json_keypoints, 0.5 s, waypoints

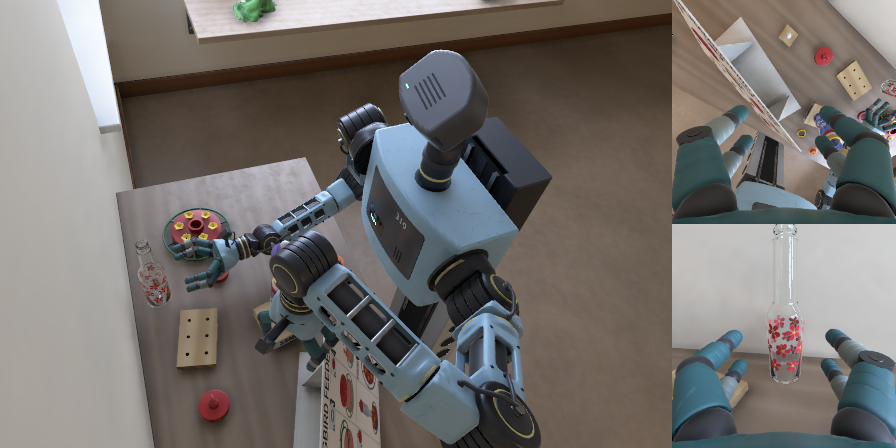R 506 -249 98, 100 8 0, 8 -100 0, 85, tips 18 -50 131, 19 51 131, -19 51 131, -19 -51 131. L 381 169 409, 0 0 -100, 52 -86 0, 72, tips 19 44 131, 19 -44 131, -19 -44 131, -19 44 131. Base. Camera 539 503 1162, -32 -55 -77, -91 40 10
{"right": {"points": [386.7, -258.7, 97.6, 502.2, -197.0, 97.5, 510.5, -301.5, 97.7], "thumb": [18.4, -50.4, 131.2], "index": [18.6, 50.7, 131.3], "middle": [-18.6, 50.5, 131.3], "ring": [-18.6, -50.7, 131.2]}, "left": {"points": [380.6, 169.4, 528.9, 404.2, 129.7, 409.0, 356.9, 208.4, 408.8], "thumb": [18.7, 44.0, 131.2], "index": [18.6, -44.0, 131.3], "middle": [-18.6, -43.5, 131.2], "ring": [-18.6, 44.0, 130.9]}, "base": [0.0, 0.0, 0.000]}

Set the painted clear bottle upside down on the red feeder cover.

{"right": {"points": [455.4, -255.6, 90.2, 571.1, -196.4, 90.0, 579.0, -296.0, 90.2], "thumb": [18.4, -46.4, 131.2], "index": [18.6, 46.7, 131.3], "middle": [-18.6, 46.5, 131.3], "ring": [-18.6, -45.7, 131.2]}, "left": {"points": [381.1, 169.4, 528.7, 404.8, 129.8, 408.8, 357.5, 208.4, 408.6], "thumb": [18.5, 43.9, 131.3], "index": [18.6, -44.3, 131.3], "middle": [-18.6, -43.8, 131.2], "ring": [-18.6, 43.9, 131.2]}}
